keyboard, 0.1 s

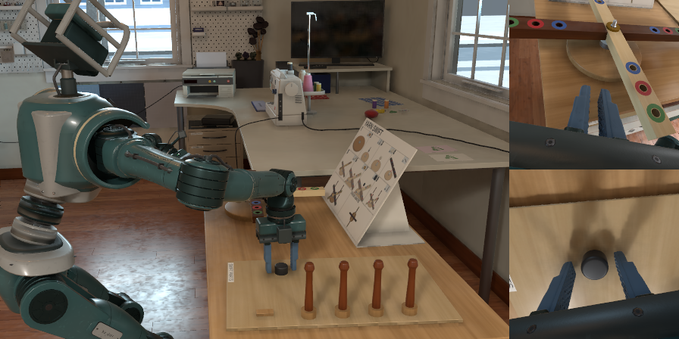R 55 600 1191, 1 100 -1, 98 0 20, 50. L -179 537 1701, 81 52 -26, -30 -1 -95, 12. Base. Camera 625, 0 29 96, 100 1 0

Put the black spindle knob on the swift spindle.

R> x40
